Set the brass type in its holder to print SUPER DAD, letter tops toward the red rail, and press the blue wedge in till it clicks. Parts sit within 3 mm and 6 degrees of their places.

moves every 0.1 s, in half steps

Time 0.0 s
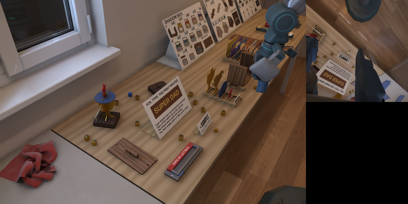C537 R598636444499600500483500402090e663502438

R502498500
R500490502500502502500
R498476502501504506500
R496462511501510514500
R488450523501518524469
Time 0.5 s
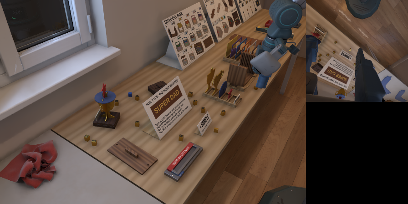C537 R597632445495600500479499402090e668500438

R481448537501526533500
R475452544502528537460
R474464543502526535468
R480474535502524530500
R488484524500518522500
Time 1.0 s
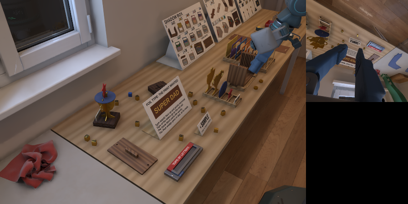C537 R591621455465594506457490410027e681496438

R493490511501512516500
R499496506501506509500
R501498502501502504500
hold
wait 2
R502498499
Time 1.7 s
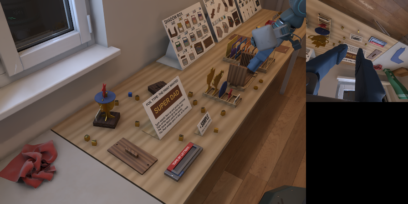C537 R590621456460591507455487412027e683496438

hold
R502504499e497506500
R503514500e497516500
R503526500e498530501
R503534500e500540500
R502544499e496546501
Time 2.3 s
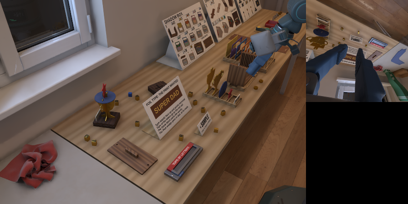C537 R590626457460591507455487412027e683501438

R502552499e488546502
R502550499e491544502
R503546500e494544502
R503542500e497544500
R503538500e500544500
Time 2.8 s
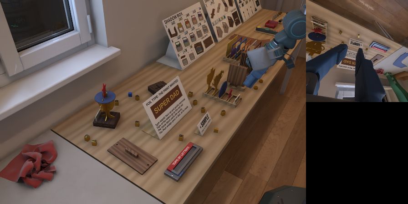C537 R590638456460591507455487412027e681512439

R502538499e500544500
R502542499e497544500
R502544499e496544501
R503540500e498544501
R503540500e498544501
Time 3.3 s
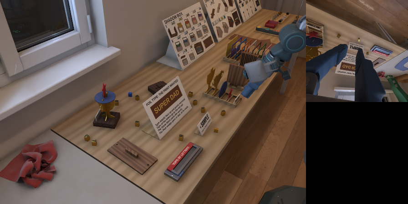C537 R590650456460591507455487412027e682524439

R503542500e497544500
R502542499e496544501
R502540499e497542500
R502538499e500542500
R503538500e500544500
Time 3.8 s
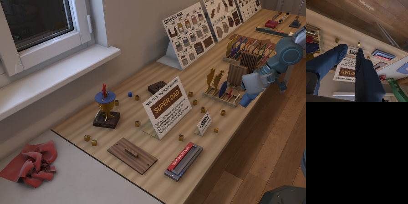C537 R590661456460591507455487412027e681535439

R501538502e500544500
R501540502e498544501
R502538499e500544500
R502532499e506542498
R502520499e507532499
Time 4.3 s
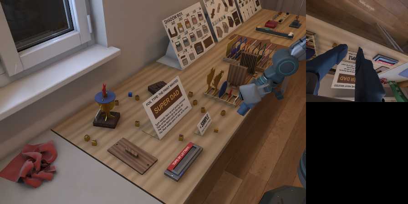C537 R590672456460591507455487412027e682546438

Re503518500
hold
hold
hold
R503500500
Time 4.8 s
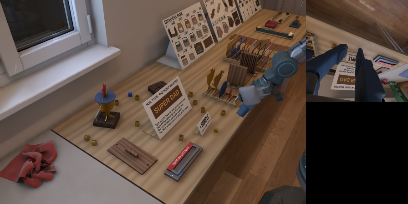C537 R590673456460591507455487412027e683548438

R503500500
R501500502500502500500
R500498503503504500500
R496498511504510499500
R492500522506514501500
R485504541507520499500
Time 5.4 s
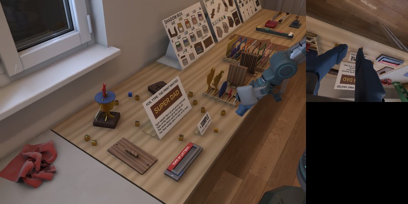C537 R589673459461591512449490414027e682548438

R477506556510526499500
R470508572514532501500
R466508581515534502500
R465512582516536504500
R468514577516534507500
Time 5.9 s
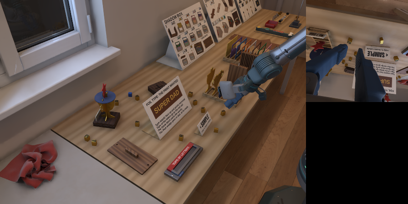C537 R581676477467589531428497431027e669552442

R476516561516528506500
R485516544513522506500
R492516524509514504500
R499516509505508504500
R502514501
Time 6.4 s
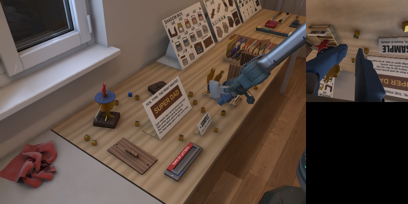C537 R577681487470585544417500444027e659556444

R501510498
R501506498
hold
hold
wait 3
R503496499
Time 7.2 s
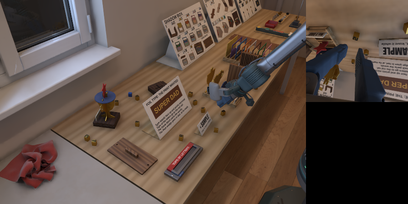C537 R577683487470584545417500444027e658557444

hold
hold
R503498499
hold
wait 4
R503518502502502501500
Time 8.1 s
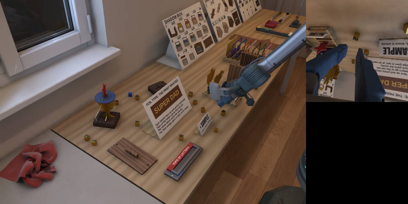C537 R577683487470584545417500444027e658557444

R505538503
R503542502
R502530501
R503522499
R503520499
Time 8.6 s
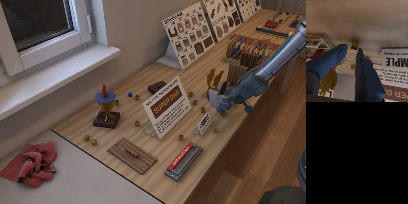C537 R578692488470584546416500445027e651560446

R503516499
R503514499
R503514499
R502512501
R502506501500502500500
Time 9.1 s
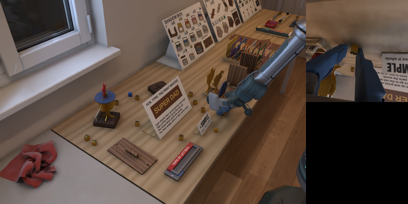C537 R578695488470584546416500445027e649562446

hold
R500506500
hold
R500504500
R500496500
R502488501
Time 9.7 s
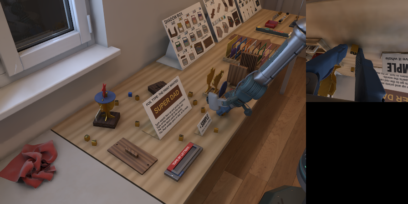C537 R578695488471584546416500446027e649562446

R503486502
R507490504
hold
hold
hold
R503496499500500500473
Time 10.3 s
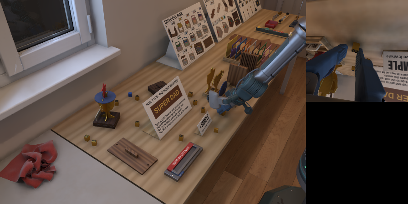C537 R578694488470584546416500446027e650561446

hold
R503498499
hold
hold
hold
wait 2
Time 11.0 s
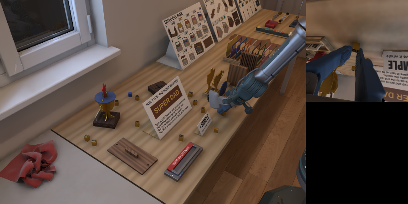C537 R579694488470584546416500446015e650561446

R501484498
R501464498500498500500
R502438494500492500500
R503420488501484498500
R505406472504472498500
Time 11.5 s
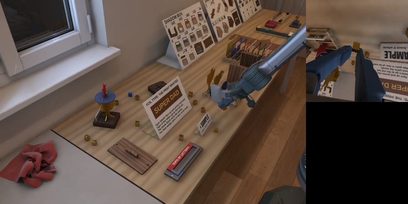C537 R579683487468584544419501441015e659556444

R507400455504462498500
R510406439503456497500
R512418430502452496500
R514432425500452497500
R514442425502452499500
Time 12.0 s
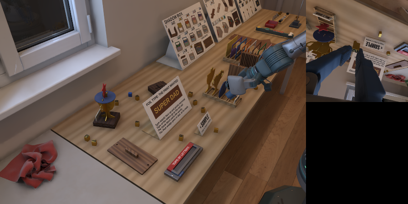C537 R581660472455583532447505415015e684548438

R513452428502454499500
R512460430501454497500
R512466436500456500500
R510474444500460500500
R510482457502466500500
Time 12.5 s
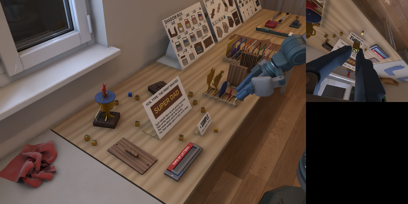C537 R584650455446583515484507402015e699546435

R507490470502474500500
R504494482500482500500
R501496492500488500500
hold
hold
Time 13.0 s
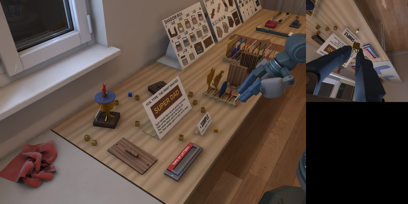C537 R585649450444583507499508400015e701546435

hold
B503500500
B513501500
B528502500
B542503500
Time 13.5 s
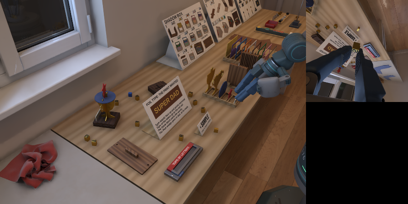C537 R580649451444582507499508400015e696546435

B553504501
B560504501
B563504501
B562504500
B557504500
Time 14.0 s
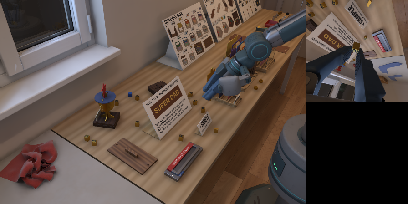C537 R553649454444583507499508400015e666546438

B548503500
R506496499 B535502501
B520501500
hold
hold
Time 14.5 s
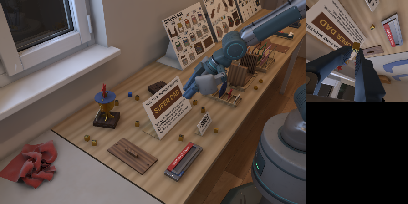C537 R534649456445583507499508400015e651546440

hold
hold
R500498498500496500500
R503498495500492500500
R504500489500486500500
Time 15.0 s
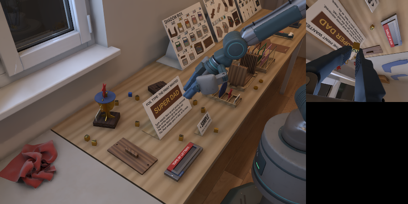C537 R535649455444583506502508400015e651546440

R505504481498480500500
R508510471497472497500
R510516459497466497500
R511524449496460499500
R512530440494454498500
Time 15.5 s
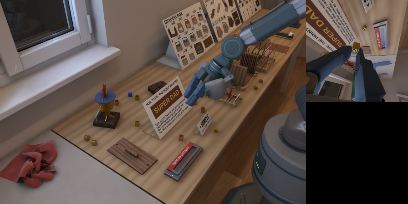C537 R536653447446584490528506404015e649546440

R514540432493448497500
R517552425493444496500
R519572423493442496500
R520584428495442497500
R515586448495454496500
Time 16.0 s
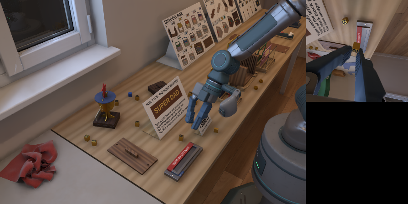C537 R539669428460584463570501428015e632548443

R512578467497468497500
R509558486499480499500
R506540495500490500500
R504522499
R503512500
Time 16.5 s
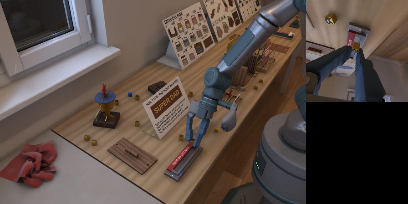C537 R541684424468584456580499441015e617553445

R501504502
hold
hold
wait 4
R502500499497498500500
R500502497
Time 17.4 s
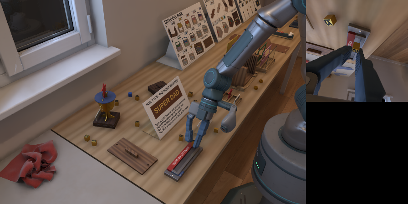C537 R541685424469584456581499441015e615553445

R499508498
R502512499
R503512500
R503508500
hold
